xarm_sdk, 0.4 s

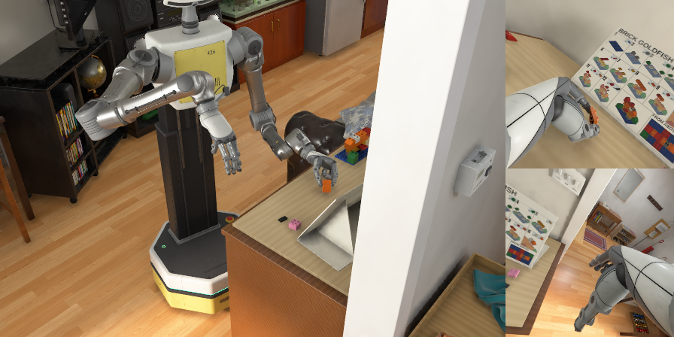R 660 -201 357, 0 0 -100, 100 0 0, 104, tips 9 -10 133, 25 112 135, 7 113 135, -11 113 131. L 610 250 54, 75 -51 -42, -56 -83 2, 15, tips 15 -29 134, 17 -71 135, 7 -49 68, -11 -47 60. Base. Camera 1773 -792 1187, -70 43 -57, 53 85 -2
right.set_servo_cartesian([659.8, -201.2, 357.0, -179.8, 0.0, 90.0])
right.set_gripper_position(850)
right.move_thumb(8.8, -10.0, 133.1)
right.move_index(24.9, 112.2, 134.9)
right.move_middle(6.5, 112.7, 135.3)
right.move_ring(-11.4, 113.1, 131.3)
left.set_servo_cartesian([610.4, 250.3, 54.1, 176.7, -65.3, -30.9])
left.set_gripper_position(122)
left.move_thumb(14.9, -28.8, 134.5)
left.move_index(16.7, -71.1, 135.4)
left.move_middle(7.2, -48.6, 67.5)
left.move_ring(-10.8, -47.2, 60.0)
base.move(0.0, 0.0, 0.0)

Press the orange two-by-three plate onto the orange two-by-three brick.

right.set_servo_cartesian([659.6, -201.1, 357.4, -179.9, 0.1, 90.0])
left.set_servo_cartesian([610.4, 249.9, 50.4, 176.9, -65.7, -31.1])
left.set_gripper_position(2)
left.move_thumb(13.9, -36.8, 132.5)
left.move_index(17.7, -64.1, 133.4)
left.move_middle(7.2, -47.6, 69.6)
left.move_ring(-10.8, -45.9, 62.2)
base.move(-0.1, 0.1, 0.0)
